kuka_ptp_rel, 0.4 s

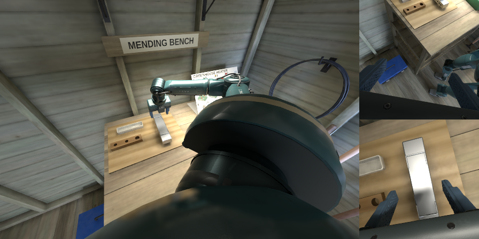R joints 52 77 -59 104 -117 76 63, 462 -459 150, 28 -20 -94, -57 -82 0, 78. L joints 41 78 -19 119 -60 80 -39, 377 246 345, 16 -67 -73, -98 -20 -2, 110. Torso joints 481. Base. Head -57 41. Camera 75 -71 577, 41 -63 -66, -84 -54 0

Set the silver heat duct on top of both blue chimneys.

R: PTP_REL {A1 -1.11, A2 -0.47, A3 -0.59, A4 -0.72, A5 -0.90, A6 -1.54, A7 0.31}
L: PTP_REL {A1 0.15, A2 -0.16, A3 -0.07, A4 -0.03, A5 -0.11, A6 0.11, A7 0.12}
